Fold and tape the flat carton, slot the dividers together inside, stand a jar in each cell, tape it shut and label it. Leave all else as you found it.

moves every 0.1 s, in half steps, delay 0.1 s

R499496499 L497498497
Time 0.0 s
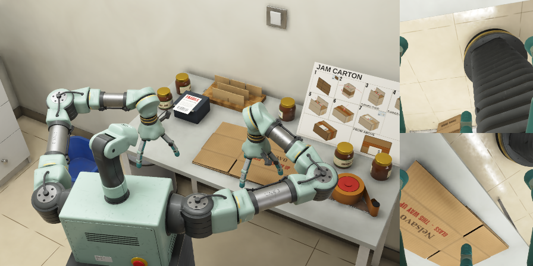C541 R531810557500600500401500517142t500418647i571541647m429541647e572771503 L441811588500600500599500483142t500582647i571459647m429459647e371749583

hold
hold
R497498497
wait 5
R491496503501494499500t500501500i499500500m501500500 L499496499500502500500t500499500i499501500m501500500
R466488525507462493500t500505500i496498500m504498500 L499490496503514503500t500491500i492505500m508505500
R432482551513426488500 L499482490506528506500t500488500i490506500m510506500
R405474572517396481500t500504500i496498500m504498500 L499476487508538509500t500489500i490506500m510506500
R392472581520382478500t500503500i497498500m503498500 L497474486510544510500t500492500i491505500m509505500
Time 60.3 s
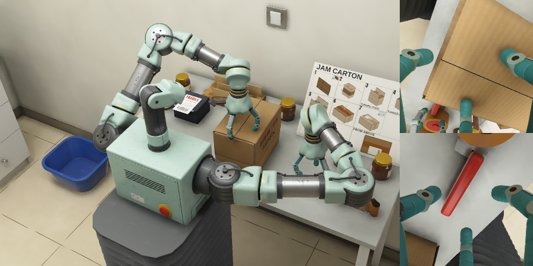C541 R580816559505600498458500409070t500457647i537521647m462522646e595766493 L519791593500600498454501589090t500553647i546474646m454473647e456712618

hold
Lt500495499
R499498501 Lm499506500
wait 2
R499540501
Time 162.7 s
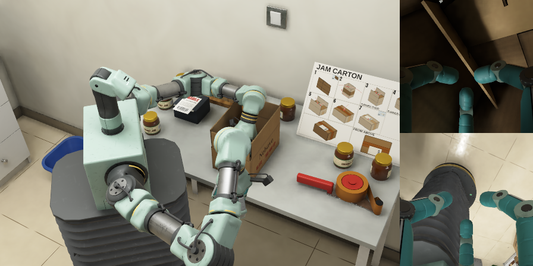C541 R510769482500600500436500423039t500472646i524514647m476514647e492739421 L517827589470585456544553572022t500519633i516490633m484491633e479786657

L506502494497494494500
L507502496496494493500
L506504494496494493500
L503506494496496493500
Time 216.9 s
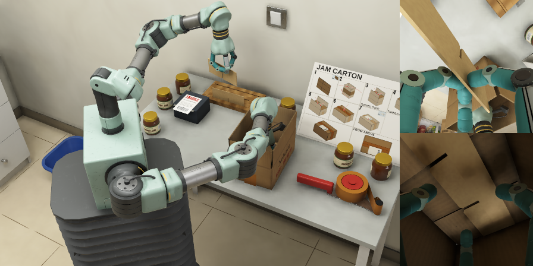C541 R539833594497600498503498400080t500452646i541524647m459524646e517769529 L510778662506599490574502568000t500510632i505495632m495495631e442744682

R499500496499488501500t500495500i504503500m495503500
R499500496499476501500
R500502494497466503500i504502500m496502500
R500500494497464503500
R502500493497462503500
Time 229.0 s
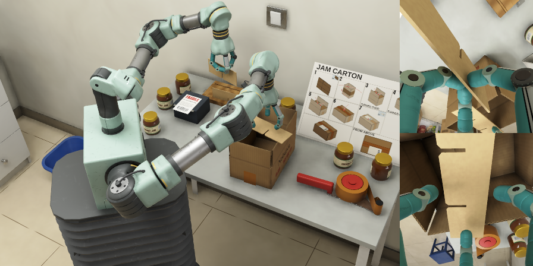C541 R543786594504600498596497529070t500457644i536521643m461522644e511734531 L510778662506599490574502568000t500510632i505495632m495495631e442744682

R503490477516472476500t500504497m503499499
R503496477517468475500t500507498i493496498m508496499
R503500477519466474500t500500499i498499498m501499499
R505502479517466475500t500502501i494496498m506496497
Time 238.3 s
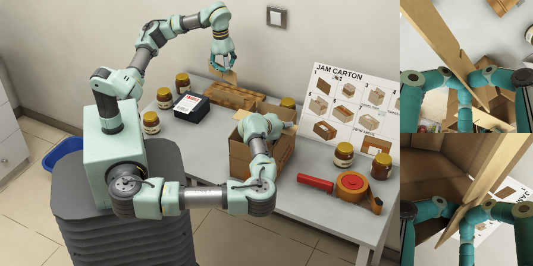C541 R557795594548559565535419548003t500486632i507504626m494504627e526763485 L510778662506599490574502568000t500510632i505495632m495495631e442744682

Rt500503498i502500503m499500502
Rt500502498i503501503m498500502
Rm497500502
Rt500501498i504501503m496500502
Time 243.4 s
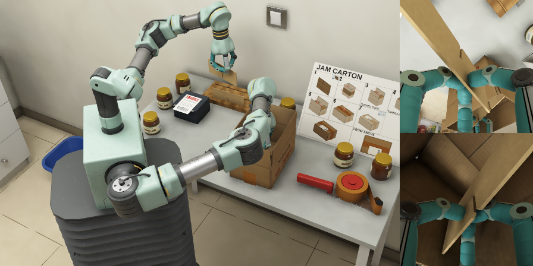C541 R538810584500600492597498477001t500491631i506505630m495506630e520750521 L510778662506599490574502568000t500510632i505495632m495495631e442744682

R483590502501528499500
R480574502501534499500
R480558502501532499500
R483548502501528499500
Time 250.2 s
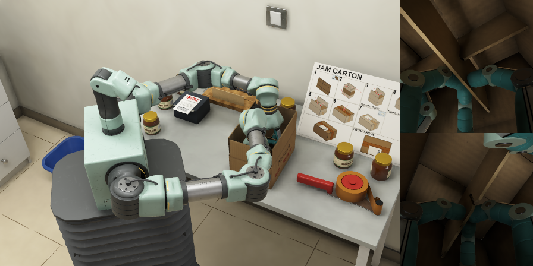C541 R535830587508599515588500452000t500491632i505506631m495506631e524773508 L551824606509599491548503588000t500510632i505495632m495495631e488772651

hold
L497498497
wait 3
L499502499
L499508499t500485488i482512482m518512482
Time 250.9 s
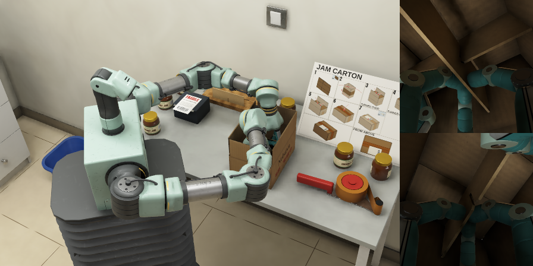C541 R535830587508599515588500452000t500491632i505506631m495506631e524773508 L551825606509599491548503588000t500510632i505495632m495495631e488773651

L499508499t500495497i493505495m507505495
Lt500501500i501500500m499500500
Lt500502500i502499500m498499500
Lt500504500i503498500m497498500
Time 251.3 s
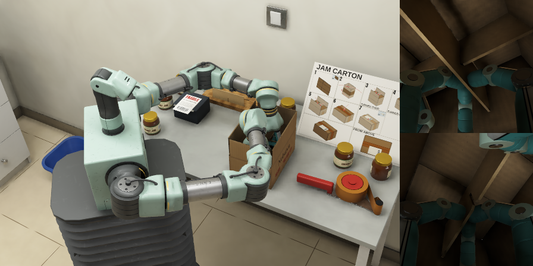C541 R535831587508599515588500452000t500491632i505506631m495506631e524773508 L551826606509599491548503588002t500511632i506495632m494495632e488774651

Lt500504500i504498500m497498500
Lt500506500i508496501m494497501
Lt500503500i509496501
Li510496502m496499501
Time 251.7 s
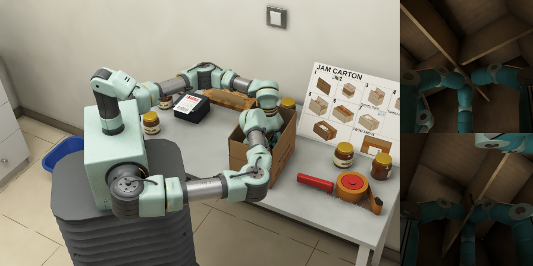C541 R535831587508599515588500452000t500491632i505506631m495506631e524773508 L551827606509599491548503588011t500516632i509493630m489492632e488774651

Li509497503
Li508498503m498500500
Li507498504
Li507498504m499500500
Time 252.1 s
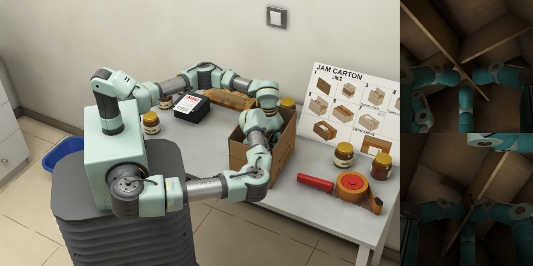C541 R535831587508599515588500452000t500491632i505506631m495506631e524773508 L551826606509599491548503588017t500517632i514492630m486492632e488774651

hold
L497500500i506498505
R500496497500500500500
Li506498505
hold
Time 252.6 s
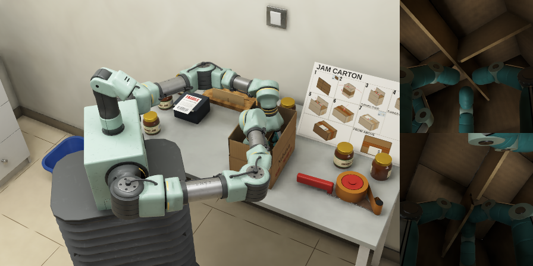C541 R535831587508599515588500452000t500491632i505506631m495506631e524773508 L551826606509599491548503588017t500517632i515491632m486492632e488774651

hold
L499482501i505498504
L500456506
L503420511500500500500i505499504
L504390513i501500501
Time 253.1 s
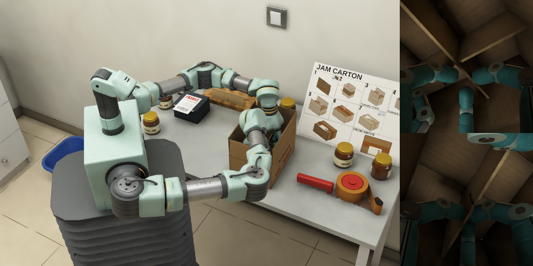C541 R535831587508599515588500453000t500491632i505506631m495506631e524773508 L551825606509599491548503588019t500517632i517490635m486492632e488772651

L504370510i497502498
L504362507i495502496
L501358504
Rt500515488i483488483m517488483 L500362506t500502500i499499498m498499500
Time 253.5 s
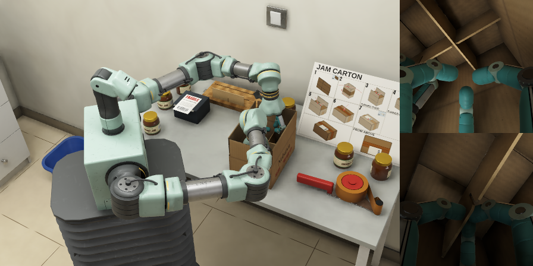C541 R535830587508599515588500452000t500491632i505506631m495506631e524773508 L552807608509599491548504588019t500517632i517491634m486492632e489761651

Rt500505496i493495495m506495495 L492388521
R499498499t500499500i501500500m499500500 L488418539t500502500
R500498500t500498500i502501500m498501500 L482444556
Rt500496500i503502500m497502500 L480454563i501500500
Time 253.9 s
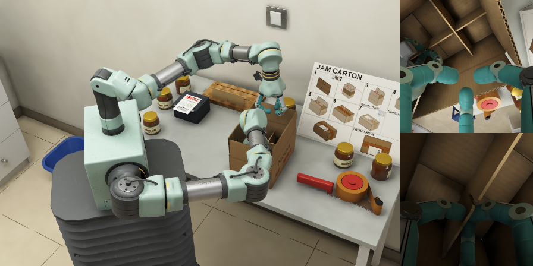C541 R535831587508599515588500452001t500490632i506506631m494506631e524773508 L552789611509599491548504588021t500518632i516490632m484491632e488748651

R501498501t500496500i503502500m497502500 L479458565
R501494501t500493500i507503501m493503501 L477460566
R500484500t500495500 L473468576
R500474500i506501501m495501501 L466476591
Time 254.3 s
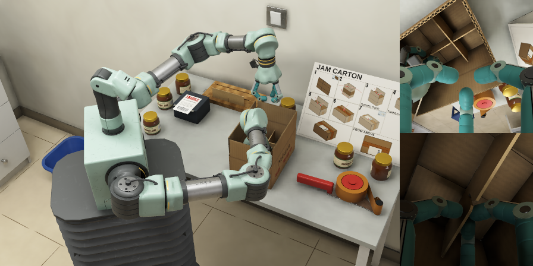C541 R536831587508599515588500452010t500485633i510508632m490508631e523773508 L549783621509599491548504588022t500519632i516490632m484491632e483744656

R499464499m497500501 L461486604
R497454500500502500500 L455490609
R499424501500514500500 L441496612e439508555
R499392501499530501500 L426502613503502500500
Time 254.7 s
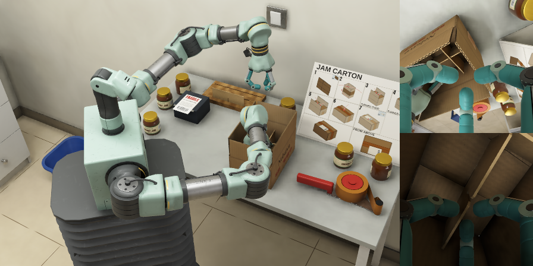C541 R536826588508599515588500452019t500482632i515509633m485509632e524770509 L544780637509599491548504588022t500519632i517490632m484491632e475742663

R498364504497542503500 L413508614506504500500
R497350503497548503500t500496500i503502500m496502500 L406512615506506500500
R499348499496550501500t500490501i509505500m491505500e485400531 L407518614506506500500
R502350487497550503500m491505500 L413524611
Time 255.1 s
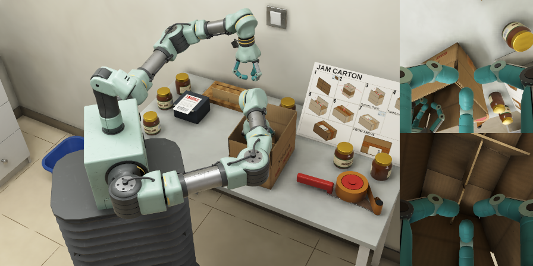C541 R536809588510599512578500437020t500481632i516509633m485509633e523757511 L532781655509599493549502587022t500519632i517490632m484491632e461744673

R508358468496550504500t500494500m493504500 L427542606503504500500
R511370442497550506500 L441560601
R507392415497552506500 L461582595503502500500
R495418394498552504500 L476598590
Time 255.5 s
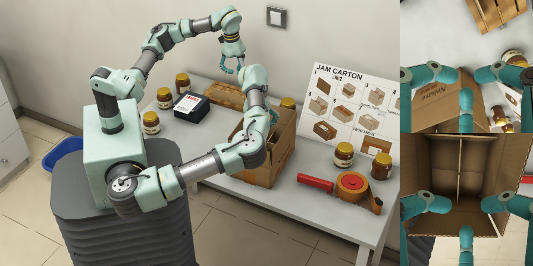C541 R537787585510599507558500419039t500472633i524514633m476514633e521742512 L520787672509599494552501586022t500519632i517490632m484491632e447748681

R480444375498552504500 L485610586
R467464362500550506500e512494386 L490610579
R459478356500550506500 L492582558
R456484353500550506500 L494546534
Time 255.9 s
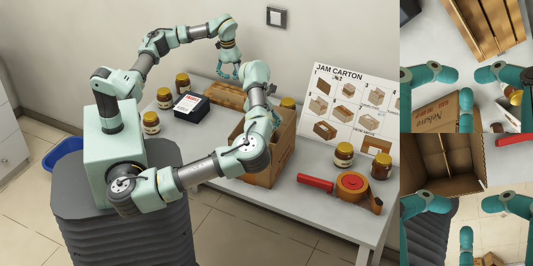C541 R536776568510599504534501406040t500472633i524514633m475514633e522735497 L517803686509599494552501585022t500519632i517490632m484491632e443755683

R454486353500550506500
R452486352500550506500 L499502501
R452486352500550506500
R454486353500550506500e474514375
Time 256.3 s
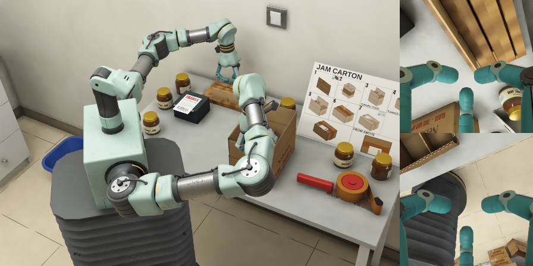C541 R529774545508600502507502400040t500472633i524514633m475514633e522737477 L517809691509599494552500586022t500519632i517490632m484491632e442758683

R455486352500550506500e467516376
R454488353500550506500
R455486352498550507500
R454486353498550507500e433498370
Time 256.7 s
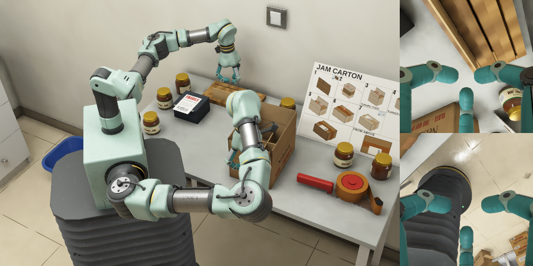C541 R522772523506600501481502402040t500472633i524514633m475514633e517739457 L517810691509599494552500586022t500519632i517490632m484491632e442758683

R454486353498552507500
R454486353500552506500e406492371
R454486353500552506500e396496375
R455488360500548506500
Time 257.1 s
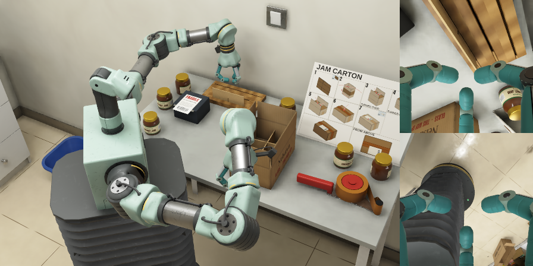C541 R516770500502600500454501411040t500472633i524514633m475514633e506739436 L517810691509599494552500586022t500519632i517490632m484491632e442758683

R465490397501534504500
R479494440500520503500
hold
hold
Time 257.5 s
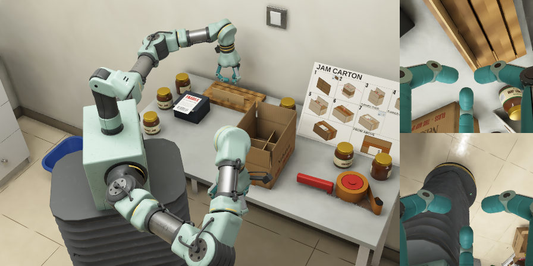C541 R510768482500600500437501423040t500472633i524514633m475514633e492739421 L517809690509599495552500586022t500519632i517490632m484491632e442758683

hold
hold
hold
hold
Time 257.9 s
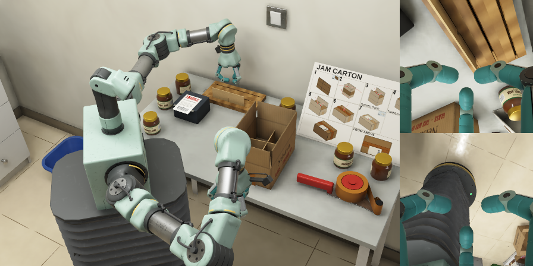C541 R510769482500600500436500423040t500472633i524514633m475514633e492739421 L517810691509599495552500586022t500519632i517490632m484491632e442758683

hold
L497494497
hold
hold
hold
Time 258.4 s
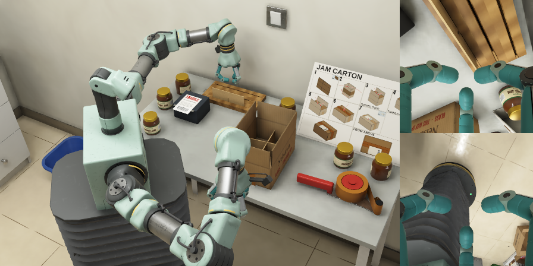C541 R510768482500600500436500423040t500472633i524514633m475514633e492739421 L517809690509599495552500586022t500519632i517490632m484491632e442758683

hold
L497534497
L496570496
L493596496
L494598497
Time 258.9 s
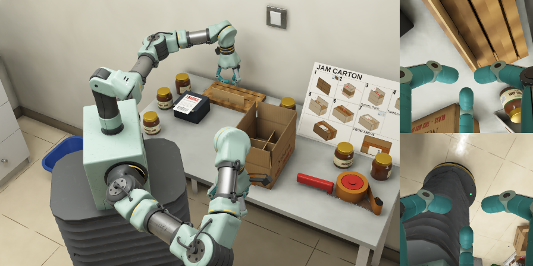C541 R510768482500600500436500423040t500472633i524514633m475514633e492739421 L517813690509599495552500586022t500519632i517490632m484491632e442760683

L494584497
L497568497t500496500i496502500m503502500
L497542497t500495500m504502500
Li496502500m504502500
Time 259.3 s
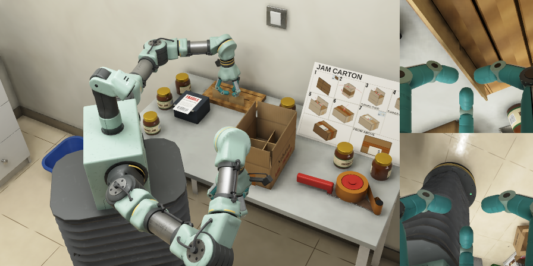C541 R510768482500600500436500423040t500472633i524514633m475514633e492739421 L516827690509599495552500586021t500518632i516491632m484491632e441765684

Lt500496500i496503500m504502500
Lt500496500i496503500m504502500
Lt500496500i496503500m504503500
Lt500496500i495502500m504503500
